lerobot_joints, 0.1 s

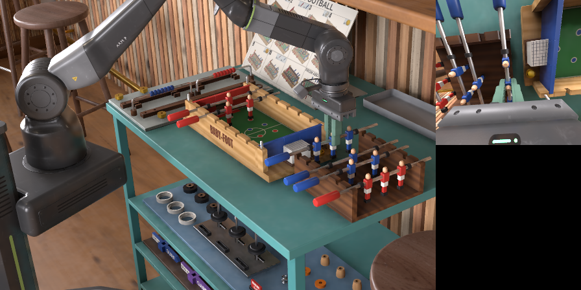R joints 46 62 52 0 66 155, 478 -524 94, 0 0 -100, 36 93 0, 12. Torso joints 423. Base. Camera -849 -1341 897, 66 59 -46, 64 -77 -7
{"j1.pos": 45.9, "j2.pos": 61.8, "j3.pos": 52.0, "j4.pos": 0.2, "j5.pos": 66.0, "j6.pos": 155.0, "grip.pos": 11, "t1.pos": 422.6, "forward.pos": 0.0, "left.pos": 0.0, "turn_left.pos": 0.0}

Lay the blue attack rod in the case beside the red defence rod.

{"j1.pos": 45.4, "j2.pos": 58.6, "j3.pos": 51.9, "j4.pos": 0.2, "j5.pos": 69.5, "j6.pos": 150.7, "grip.pos": 6, "t1.pos": 422.7, "forward.pos": 0.0, "left.pos": 0.0, "turn_left.pos": 0.0}
